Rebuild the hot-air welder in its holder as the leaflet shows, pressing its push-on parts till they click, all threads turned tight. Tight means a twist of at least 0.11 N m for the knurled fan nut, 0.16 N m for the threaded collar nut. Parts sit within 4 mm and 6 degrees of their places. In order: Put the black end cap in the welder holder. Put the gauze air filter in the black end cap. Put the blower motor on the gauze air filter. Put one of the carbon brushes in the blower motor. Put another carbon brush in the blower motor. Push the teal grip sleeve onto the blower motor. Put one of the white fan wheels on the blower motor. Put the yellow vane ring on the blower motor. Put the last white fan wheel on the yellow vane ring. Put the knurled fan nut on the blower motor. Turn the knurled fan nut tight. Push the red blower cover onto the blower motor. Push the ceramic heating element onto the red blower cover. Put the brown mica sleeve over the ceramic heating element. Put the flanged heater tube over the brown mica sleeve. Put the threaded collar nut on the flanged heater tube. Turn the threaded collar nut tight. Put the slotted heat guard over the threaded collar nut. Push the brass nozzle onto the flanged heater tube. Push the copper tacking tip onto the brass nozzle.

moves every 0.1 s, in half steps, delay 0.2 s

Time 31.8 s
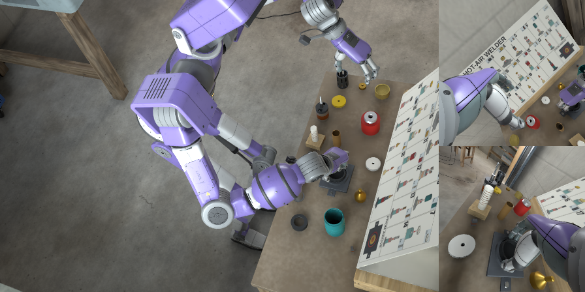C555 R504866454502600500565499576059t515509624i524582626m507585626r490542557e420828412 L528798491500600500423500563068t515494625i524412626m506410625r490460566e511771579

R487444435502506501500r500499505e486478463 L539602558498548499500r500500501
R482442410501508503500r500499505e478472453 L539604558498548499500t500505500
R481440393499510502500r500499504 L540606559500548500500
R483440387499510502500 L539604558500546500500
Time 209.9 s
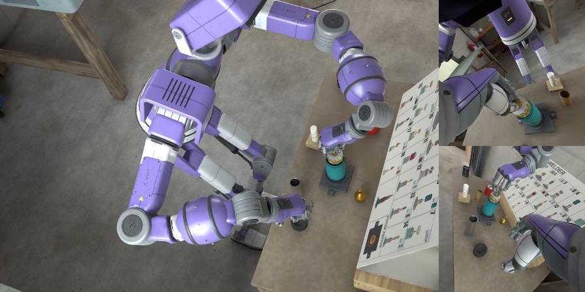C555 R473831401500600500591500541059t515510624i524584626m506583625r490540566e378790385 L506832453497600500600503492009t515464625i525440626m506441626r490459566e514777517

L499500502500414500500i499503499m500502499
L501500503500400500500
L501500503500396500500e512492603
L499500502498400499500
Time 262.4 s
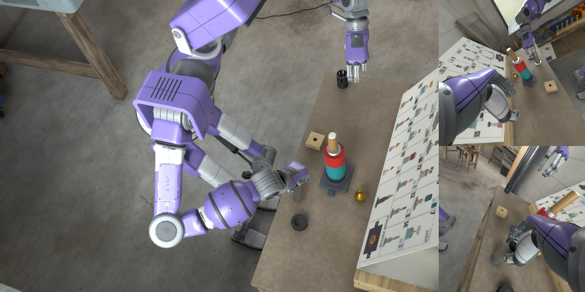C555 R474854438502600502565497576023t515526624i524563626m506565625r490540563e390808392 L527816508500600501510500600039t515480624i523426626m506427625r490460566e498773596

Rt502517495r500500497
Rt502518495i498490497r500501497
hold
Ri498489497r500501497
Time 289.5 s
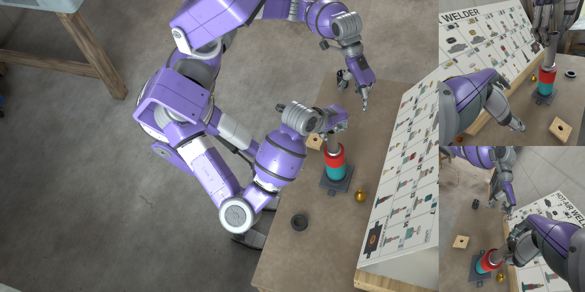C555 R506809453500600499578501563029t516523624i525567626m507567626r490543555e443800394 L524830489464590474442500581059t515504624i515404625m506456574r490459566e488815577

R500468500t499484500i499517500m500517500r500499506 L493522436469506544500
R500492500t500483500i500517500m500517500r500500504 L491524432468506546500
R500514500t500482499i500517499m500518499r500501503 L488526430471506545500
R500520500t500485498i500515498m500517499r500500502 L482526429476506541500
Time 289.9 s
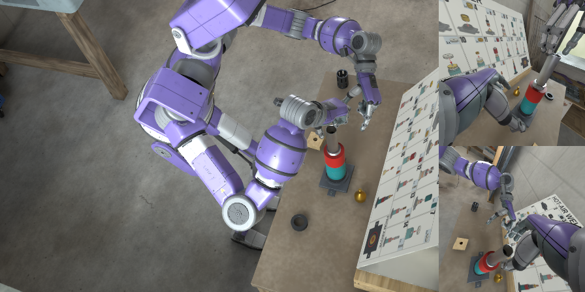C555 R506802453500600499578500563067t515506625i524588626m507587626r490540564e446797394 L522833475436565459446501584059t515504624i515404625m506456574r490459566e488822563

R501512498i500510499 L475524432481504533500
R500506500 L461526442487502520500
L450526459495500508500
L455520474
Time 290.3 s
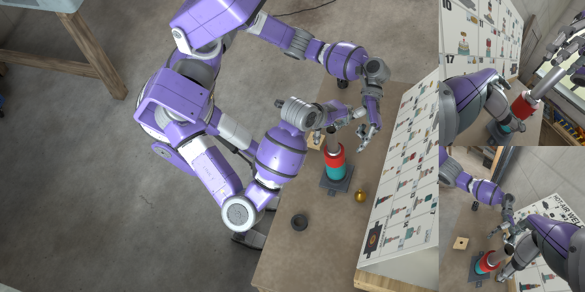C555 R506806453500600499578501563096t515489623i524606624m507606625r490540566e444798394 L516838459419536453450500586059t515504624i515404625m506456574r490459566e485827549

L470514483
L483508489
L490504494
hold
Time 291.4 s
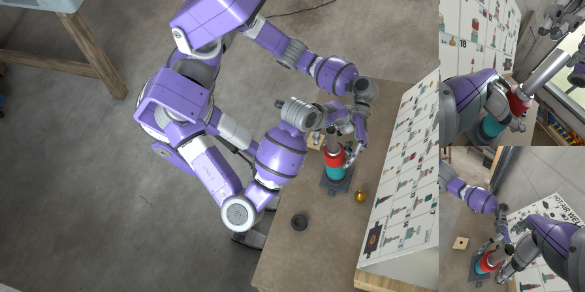C555 R506806453500600499578501563096t515488623i524606624m507606625r490540566e444798394 L507842453419534452450501586059t515503624i515404625m507456574r490459566e481830548

Ri493500499m500443459
Rm501459454
Ri497500500m502484466 Lm499500501
Rm501497486
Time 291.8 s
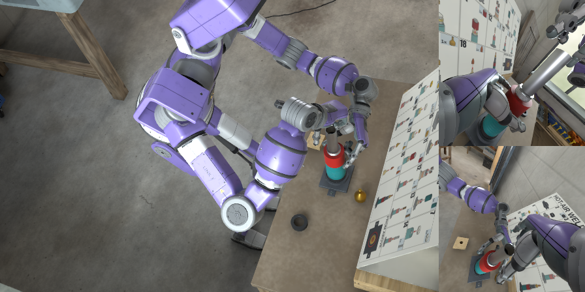C555 R506806453500600499578501563073t515488623i516605624m505546589r490540566e444798394 L507842453419534452450501586058t515504624i515404625m507456574r490459566e481830548

hold
Rm500500499
Lm500500501
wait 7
Lm501500501
hold
hold
hold
hold
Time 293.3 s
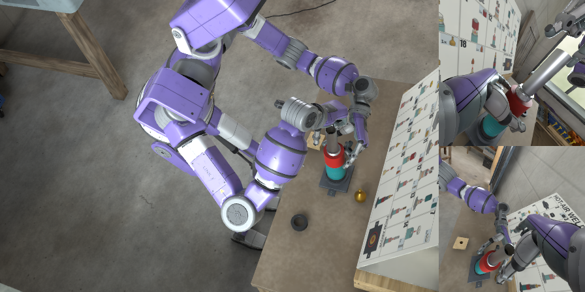C555 R506806453500600499578501563072t515488623i515606624m506544575r490540566e444798394 L507842453419534452450501586058t515504624i515404625m506457574r490459566e481830548

hold
Lm499500501
Lm499500500
Li501499500m499500501
Lt500502500i503496500m499499514
Lt500506500i506493500m499483537
Lt500508499i507493499m499452548
Li506495499m501440536
Lm501456515
Lm502472502
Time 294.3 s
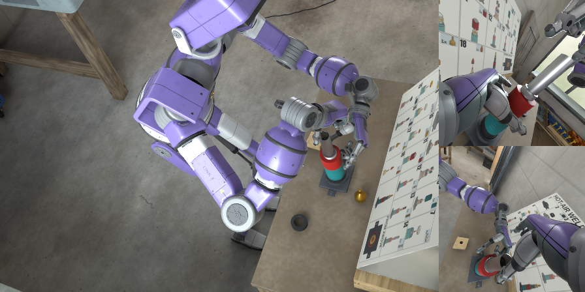C555 R506806453500600499578501563075t515484622i515606624m506544575r490540566e444798394 L508842454419534452449501586080t515510624i522396625m505434616r490459566e481830548

Lm501490500
Lm500495500
hold
Lm500501500
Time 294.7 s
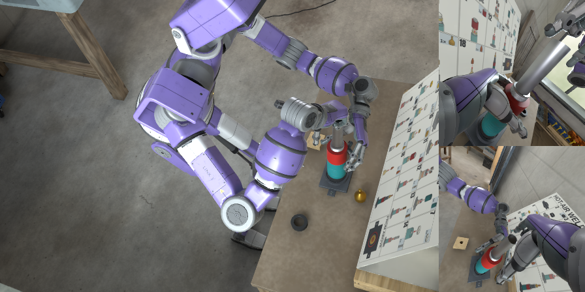C555 R506806453500600499578501563072t515488623i515605624m506544575r490540566e444798394 L507842453419534452450501586096t515512623i524394624m507393625r490459566e481830548

R502500494502500501500t500511502i500496502
R502498482503502502500i500490502
R503508466505504503500i500489501
R504530446508506505500t500505500i500497500
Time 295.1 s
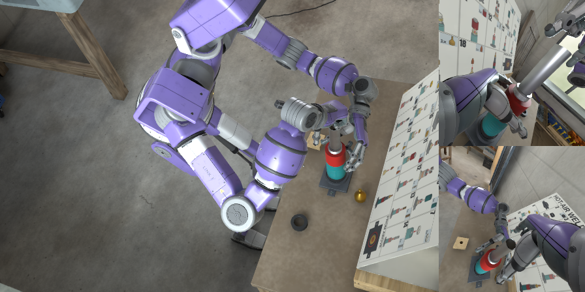C555 R506806452500600500578500563066t515493624i515603625m506544575r490540566e443798393 L507842453419534452450501586096t515512623i524394624m506394625r490459566e481830548

R508554429512508510500t500503500
R508572417517510514500t500501500i500500499
R503580414522512514500t500506501i500492501m500500499r500500499
R494590413525516516500t500501500i500499500r500501500
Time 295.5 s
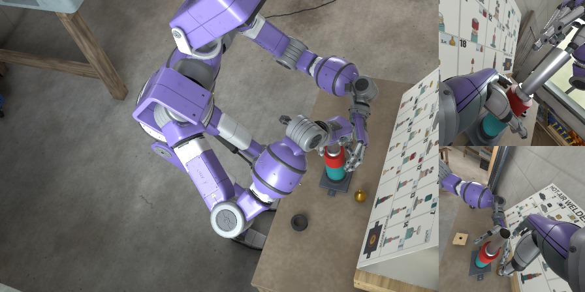C555 R507814440494600508581500559055t515500624i515597626m506544575r490540566e433801390 L507842453419534452449501586096t515512623i524394624m506394625r490459566e481830548

R483594420526516515500t500503500i500497500r500501500
R469594430526516515500t500512500i500488500m500500498r500500498
R453596439528518516500t500501500i500499500m500500501r500499500
R439592454529518514500t500496500i500504500m500500501
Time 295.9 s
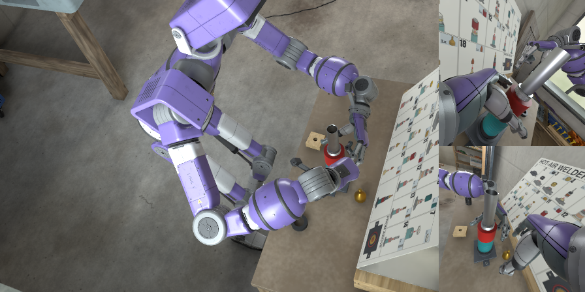C555 R504833423485595528587499550049t515503625i515592626m506544574r490541566e419806389 L507842453419534452449501586096t515512623i524394624m506394625r490459566e481830548

R430590465527516513500i500508499
R423586472524514511500
R424578477521512509500
R434568481517508506500
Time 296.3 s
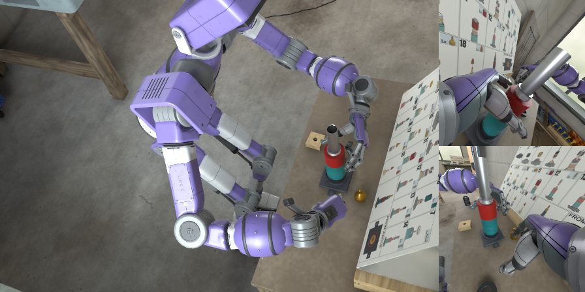C555 R490852414480585550592499538051t515502625i515592626m506544574r490540566e404810391 L507842453419534452449501586096t515512623i524394624m506394625r490459566e481830548

R449554486513506506500
R465536492507504504500
R479522496503502502500
R488512497
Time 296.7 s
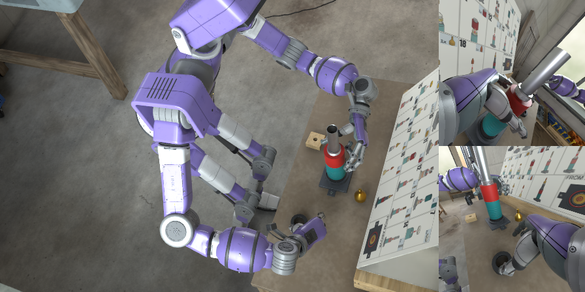C555 R477865411481577561595499532052t515501625i515593625m506544574r490540566e397812393 L507842453419534452450501586096t515512623i524394624m506394625r490459566e481830548

R494506498
hold
hold
hold
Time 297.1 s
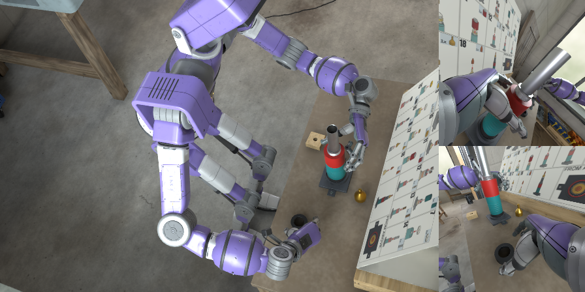C555 R475868410480576562595499532052t515501625i515593625m506544574r490540566e396812394 L507842453419534452450501586096t515512623i524394624m506394625r490459566e481830548

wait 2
R498514511t500502499i500494500
R494526520
R493526522t500503499i500494500
R496516514t500505500i500494500
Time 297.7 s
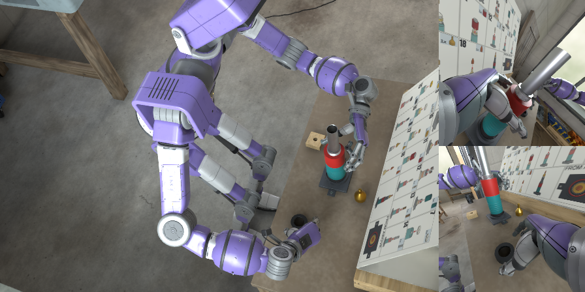C555 R475870412480576561595499532049t515502625i515590625m506544574r490540566e395814395 L507842453419534452450501586096t515512623i524394624m506394625r490459566e481830548

R498508506t500506500i500494500
Rt500506500i500494500
R500502500t500505500i500495500
Rt500505500i500495500
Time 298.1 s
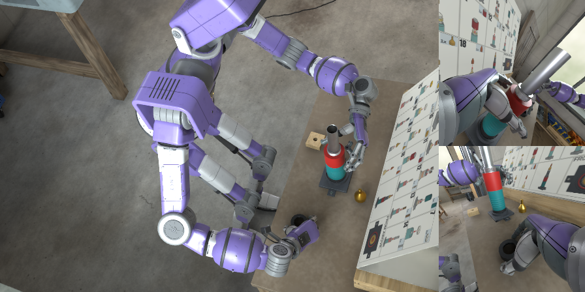C555 R474873414480576561595499532040t515508624i515582625m506544574r490540566e395815396 L507842453419534452450501586096t515512623i524394624m506394625r490459566e481830548

Ri500495500
Rt500504500i500495500
Rt499504500i500496500
Rt499505500i500496500
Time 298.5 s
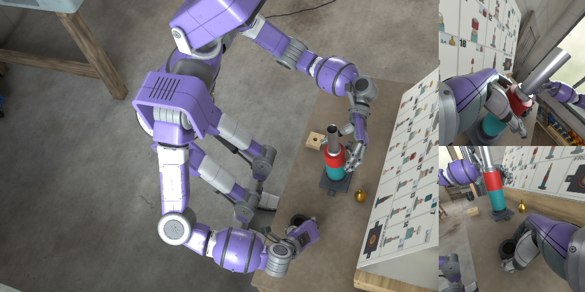C555 R474873414480576561595499532032t516513624i515576625m506544574r490540566e395815396 L507842453419534452450501586096t515512623i524394624m506394625r490459566e481830548

Rt500513499i501488498m500500497r500501498
Rt501521497i502481496r500500497
Rt501522496i503480495m500500497
Rt501524496i503478495m500500497r500500497
Rm500500497r500500497
Rm500500497
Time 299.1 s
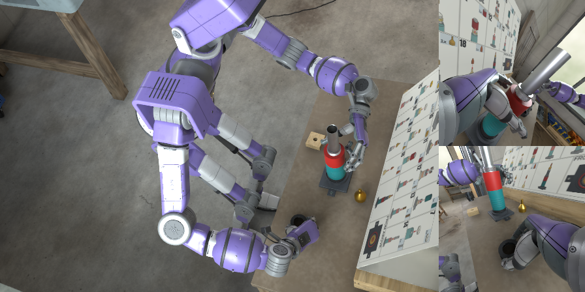C555 R474873414480576561595499532030t516514624i516575625m506544571r490540563e395815396 L507842453419534452450501586096t515512623i524394624m506394625r490459566e481830548

Rm500500497r500500497
hold
R500496500m500500497r500501497
R500480500
R502460501500502500500m500500497
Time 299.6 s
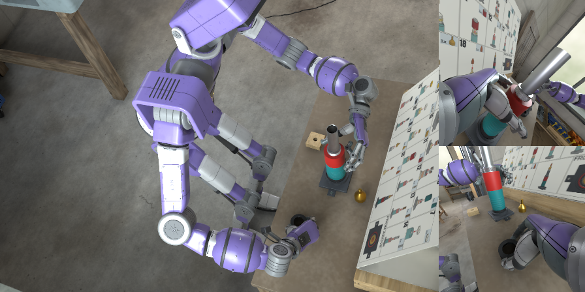C555 R474873414480576561595499532030t516515624i516575625m506544566r490540558e395814396 L507842453419534452450501586096t515512623i524394624m506394625r490459566e481830548

R502430504500506500500m500501498r500501499
R505406508501508498500
R513386513501510498500
R520380520502512501500t502523496m500501499r500501499e484442466
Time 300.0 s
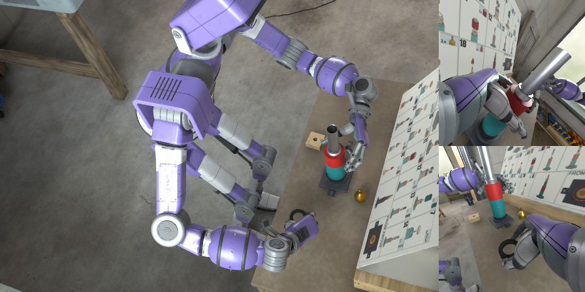C555 R475859415483577562596499528030t515515624i516575625m506545563r490542557e390808392 L507842453419534452450501586096t515512623i524394624m506394625r490459566e481830548

R526380526502512501500
R533382533501514498500
R541388543501516498500
R546394546502516501500
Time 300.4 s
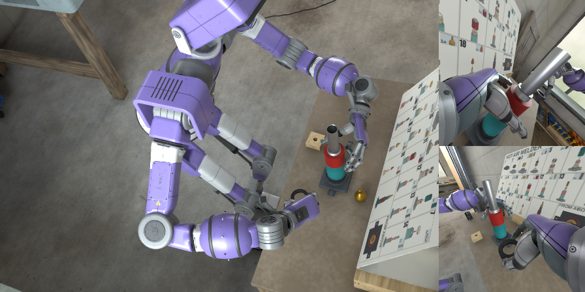C555 R480833421489577563598499519030t515515624i516575625m506545562r490543556e389797385 L507842453419534452450501586096t515512623i524394624m506394625r490459566e481830548

R553398551502516501500
R559402557503516499500
R558410561503514499500
R558416566501514498500
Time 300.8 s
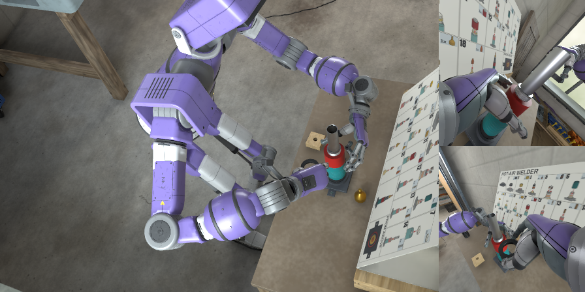C555 R492811432496577564600499507030t515515624i516575625m506545562r490543556e400794382 L507842453419534452450501586096t515512623i524394624m506394625r490459566e481830548

R554432568501512498500t503523496
R545454562501508498500
R530480550500506500500
R517500537
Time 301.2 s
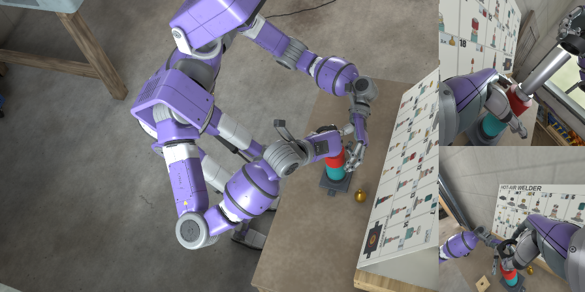C555 R504796446502577564600498499030t516515624i516575625m506545562r490543556e420797384 L507842453419534452450501586096t515512623i524394624m506394625r490459566e481830548

R508508522
R502506511501502498500
hold
hold
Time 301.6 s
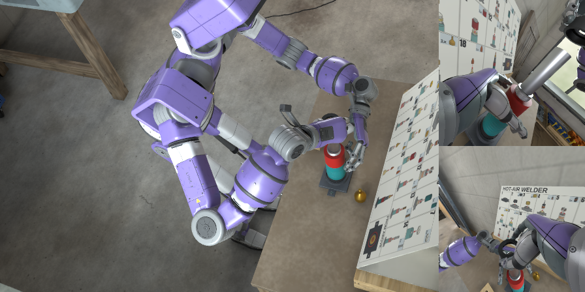C555 R506796451503577564600499497030t516515624i516575625m506545562r490543556e425799386 L507842453419534452450501586096t515512623i524394624m506394625r490459566e481830548

hold
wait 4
R500516500501500503500
R500530500500500504500
R500536500498500503500
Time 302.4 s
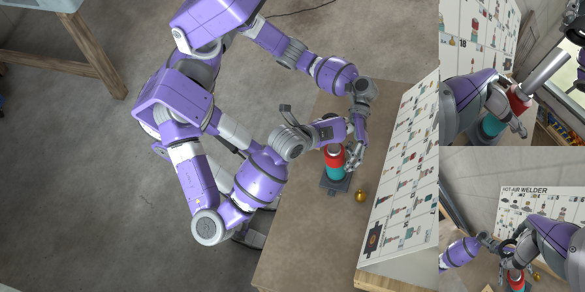C555 R506797451503577564600498497030t516515624i516575625m506545562r490543556e425799386 L507842453419534452450501586096t515512623i524394624m506394625r490459566e481830548

R500536500498500503500
R500530500
R500520500
R500514500
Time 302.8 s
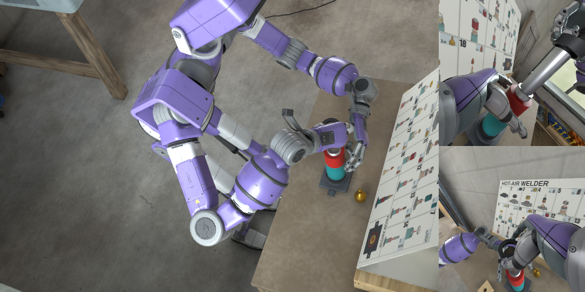C555 R506805451501577564600501497030t516515624i516575625m506545562r490543556e423801387 L507842453419534452450501586096t515512623i524394624m506394625r490459566e481830548

R501510498
R501508498
hold
hold
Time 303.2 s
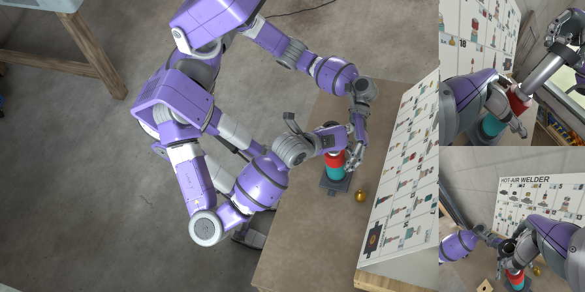C555 R506807451501577564600501497030t517515624i517575625m506545562r490543556e422802387 L507842453419534452450501586096t515512623i524394624m506394625r490459566e481830548

R498500499
R500496500
R502496501
R502498501
R502504501
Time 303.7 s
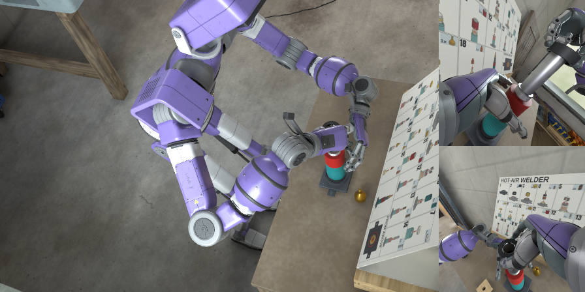C555 R506806451501577564600501497031t517515624i516575625m506545562r490543556e422802387 L507842453419534452450501586096t515512623i524394624m506394625r490459566e481830548

R500508500
R500508500
hold
hold
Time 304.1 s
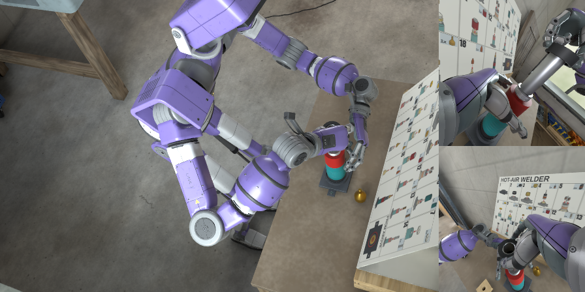C555 R506807451501577563600501497030t517515624i516575625m506545562r490543556e422802387 L507842453419534452450501586096t515512623i524394624m506394625r490459566e481830548

hold
R500518500t501524495i502477494 Lt500496501i500509501m500505500
R500538500
R500558500 Li500508501m500505500
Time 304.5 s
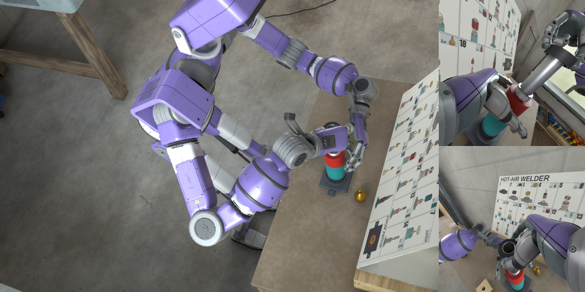C555 R506809451501577563600501497030t517515624i516575625m506545562r490543556e422803387 L507842453419534452450501586096t515511623i524396625m506395625r490459566e481830548

R500568500 Lt500494500i500506500m500505500
R500568500 Lt500494500i500506500m500505500
R500564500 Lt500495500i500505500m500505500
R500546500 Lt500495500i500506500m500505500
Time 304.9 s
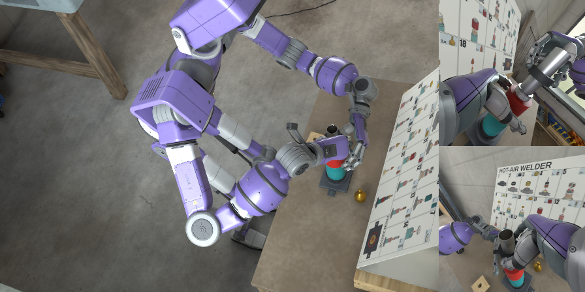C555 R506822451501577564600501497030t517515624i516575625m506545562r490543556e417808390 L507842453419534452450501586084t515504624i524407625m506402625r490459566e481830548

R500530500 Lt500494500i500506500m500505500
R500514500 Lt500494500i500505500m500505500
Lt500494500i500506500m500505500
Lt500494500i500505500m500505500
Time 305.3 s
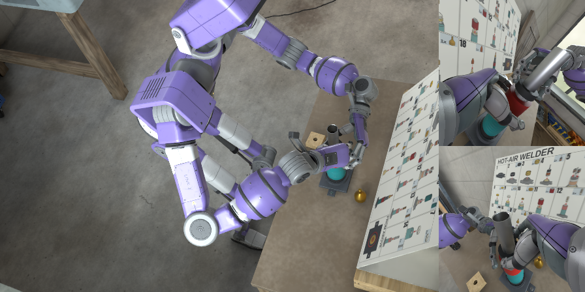C555 R506829451501577564600501497030t517515624i516575625m506545562r490543556e415810391 L507842453419534452450501586071t515497624i524414625m506408625r490459566e481830548

Lt500495500i500505500m500505500
Lt500495500i500500501m500505500
Lt500495500i500499500m500505500
Lt500495500m500505500
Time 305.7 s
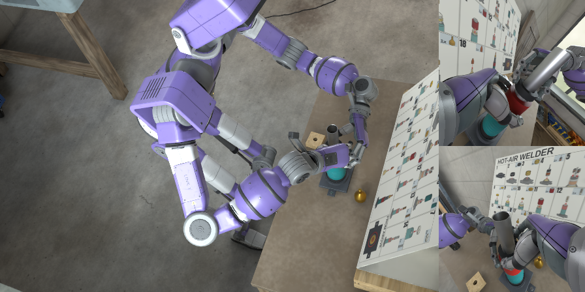C555 R506830451501577564600501497030t517515624i516575625m506545562r490543556e415810391 L507842453419534452450501586061t515491624i524417626m506414625r490459566e481830548

Lt501500500i500499499m500505500
R497504501500518500500t500521496i501479495 Lm500501500
R494506501500540500500t500520497i501481496 Lt500492500i500504500m500503499r500500499
R491506503499562502500t500519497 Lt500482498i499509500m500507498r500500497
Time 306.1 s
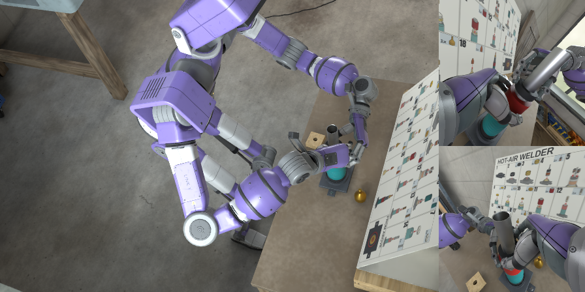C555 R506830451505577563600501492031t517514624i516574625m506545562r490543556e413810391 L507842453419534452450501586058t515490624i524416625m506417626r490459566e481830548

R490506505499582502500i502482496 Lt501475496i499512499m500512497
R491506506500594500500t500518497 Li499511499r500500497
R491506506502602501500i502483496 Lt502476496i499512499m500513498r500500497
R493504507502594501500
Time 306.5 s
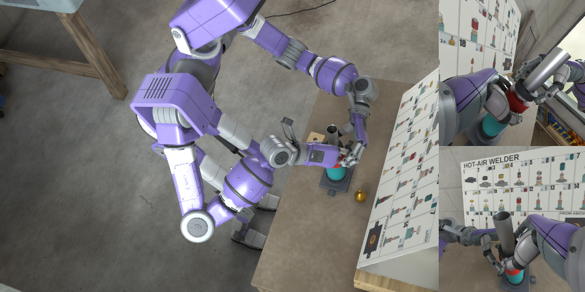C555 R506830451538577551580500440031t516514624i515574625m506546562r490543556e409824405 L507842453419534452450501586054t515487624i524418625m506418625r490459563e481830548

R495504508502578501500i501484497e544554616 Lr500499497
R496504507500552500500 Lr500499497
R498504503499526502500
R500504500 Lr500499497
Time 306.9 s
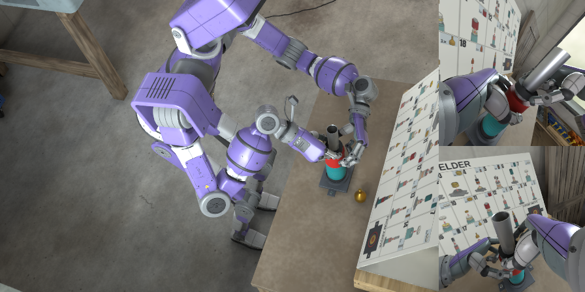C555 R505830452559577524537501407031t516514624i515575625m506546562r490543556e416836428 L507842453419534452450501586054t515487624i524418625m507418625r490459559e481830548

hold
hold
R502502501t501510499i501491499
R502500501t500501500i500499500
R500500500t500499500i500501500
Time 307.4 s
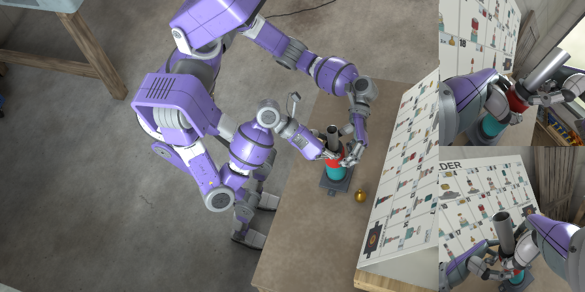C555 R505830452560577522533501406031t516514624i515575625m506546562r490543556e417836429 L507842453419534452449501586054t515487624i524418625m507418625r490458556e481830548

R501500498500496500500t500498500i500501500
R502500497500478500500t500498500i500502500
R505500496500456500500t500498500i500502500
R507502493500430500500t500495500i500507500m500499504r500499503e460452391
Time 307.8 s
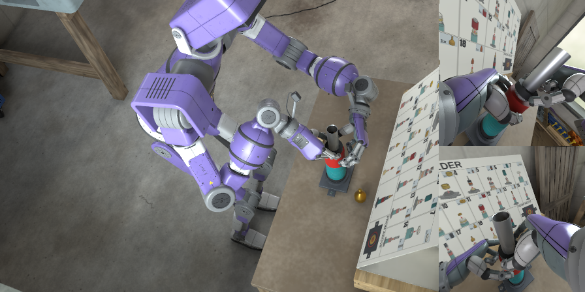C555 R505830452558577524537501407034t516512624i515577625m506545562r490543556e416836427 L507842453419534452449501586054t515487624i524418625m507418625r490458556e481830548

R509500494500408500500t499497500m500498507r500499505e461424361
R508498495500404500500t499499500m500498507r500499505e476408368
R508496495503404499500t499501500m500499507r500499506e498404389
R510496495503408499500m500500505r500499505e521414419
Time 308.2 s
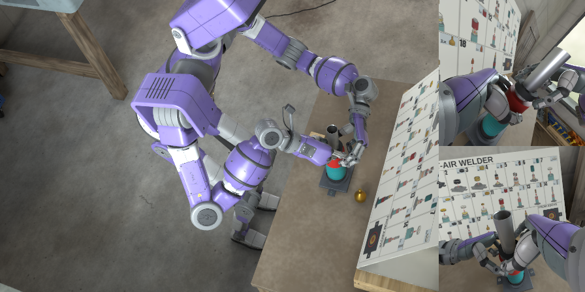C555 R506831452536578551580501441040t516508624i515583625m506544567r490542559e410822402 L507842453419534452449501586054t515487624i524418625m507419625r490458556e481830548

R513496494503410499500t500501500r500499504e546434451
R514496497503410499500e571462482
R513496501502404497500m500500501r500500501e596484509
R511496505502400497500r500500501e615494531
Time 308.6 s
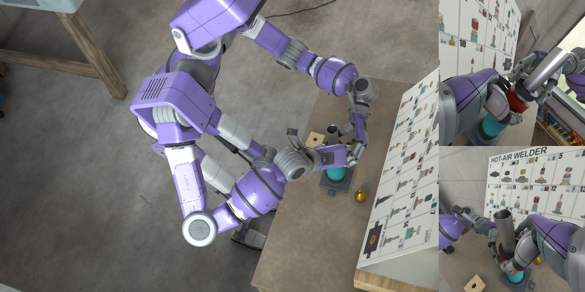C555 R506830451495578563600502505039t515509624i515584625m506543573r490540565e419808390 L507842453419534452450501586054t515487624i524418625m507419625r490458556e481830548

R510494506504396498500
R508496510503398499500
R507496512501398498500
R505498510500410500500
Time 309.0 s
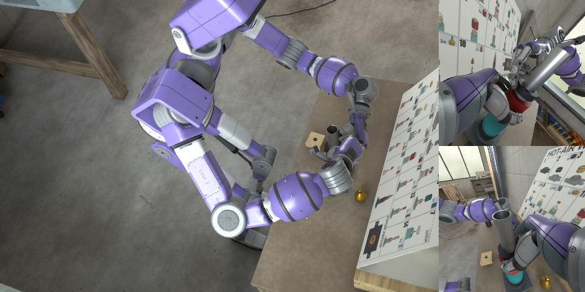C555 R507830452455577546570499571039t515509624i515584625m506543574r490540566e445805399 L507842453419534452450501586054t515487624i524418625m507419625r490458556e481830548

R502498508499432502500e586452555
R500498504497458501500
hold
hold
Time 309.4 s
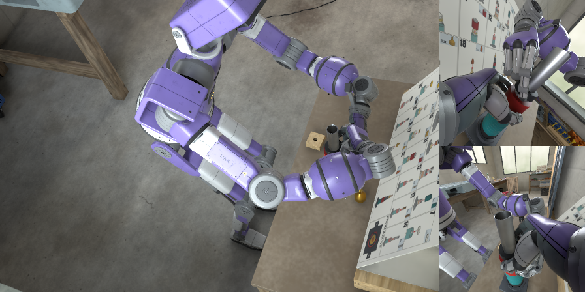C555 R507829453437576514519498598039t515509624i515584625m506543574r490540566e464797411 L507842453419534452450501586054t515487624i524418625m507419625r490458556e481830548

hold
R502500501500500500500i500499500
Rt500505500i500495500e502492494
R500502500
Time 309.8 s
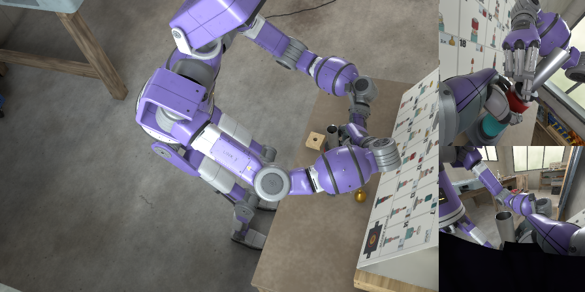C555 R507829452437577511515498599039t515509624i515584625m506543574r490540566e465796412 L507842453419534452450501586054t515487624i524418625m507419625r490458556e481830548

Ri500495500
Rt500504500i500495500
Ri500499500
R500500500500504500500t500499500
R499500497500522500500t500504500i500494500r500500499e476500470
